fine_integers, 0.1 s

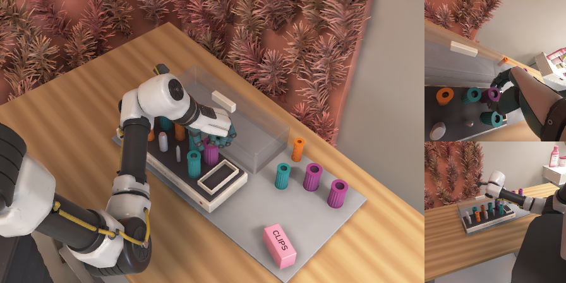R 425 -451 927, 0 0 -100, 33 -94 0, 29, tips 15 24 124, 24 68 125, 6 67 125, -10 43 56, -22 41 51. Base. Camera -393 -491 1875, 66 3 -75, 5 -100 1
42545,-45075,92746,30958,5320,-38,2865,1504,2382,12429,2402,6751,12539,589,6745,12518,-1005,4329,5564,-2182,4147,5109,0,0,0

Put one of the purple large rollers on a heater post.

42464,-45084,92767,30959,5316,-46,2704,1500,2276,12429,2409,6856,12539,591,6850,12515,-1037,4274,5569,-2135,4114,5144,17,5,5
